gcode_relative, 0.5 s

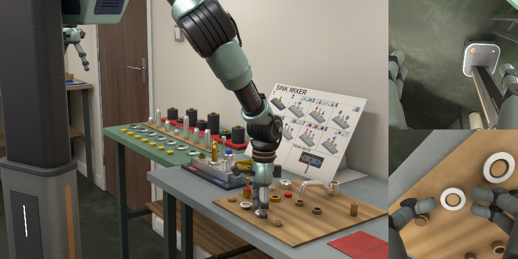R 140 -545 10, 0 0 -100, 89 46 0, 43, tips 0 -31 130, 12 30 131, -12 30 131. L 411 361 323, 0 0 -100, 0 -100 0, 126, tips 0 75 145, 12 -74 147, -12 -74 147. Base. Camera -973 -981 531, 84 48 -24, 50 -87 0

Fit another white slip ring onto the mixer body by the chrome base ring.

T1 G91 G1 X0.0 Y0.0 Z0.0 A0.0 B0.0 C0.0 S29.8
T1 M100 (thumb) 0.0 7.2 0.0
T1 M100 (index) 0.0 -7.1 0.0
T1 M100 (middle) 0.0 -7.1 0.0
